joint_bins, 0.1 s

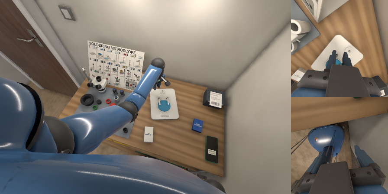R joints 8 -53 136 0 -80 -8, 136 -222 59, 5 0 -100, 0 -100 0, 94. L joints -11 32 66 0 -95 60, 628 109 105, 6 -1 -100, 75 -66 5, 23. Torso joints 743. Base. Camera 95 21 854, 49 15 -86, 30 -95 0

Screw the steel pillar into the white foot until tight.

127 128 128 128 128 129 255 136 122 143 127 123 133 73 128 128 128 128
